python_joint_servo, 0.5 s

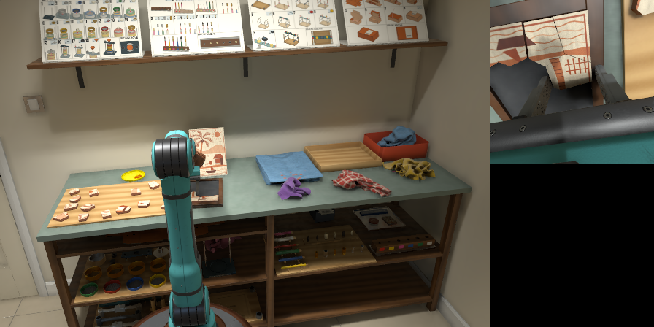R joints -34 -6 119 0 66 -2, 482 287 32, 0 0 -100, -59 81 0, 65. Base. Camera -784 -725 905, 79 45 -42, 48 -88 -3
arm.servo_j([-0.600, -0.097, 2.081, -0.002, 1.157, -0.028])
arm.gripper.move(0.065)
base.move(0.000, 0.000, 0.000)

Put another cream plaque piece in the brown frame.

arm.servo_j([-0.648, -0.113, 2.040, -0.001, 1.215, 0.020])
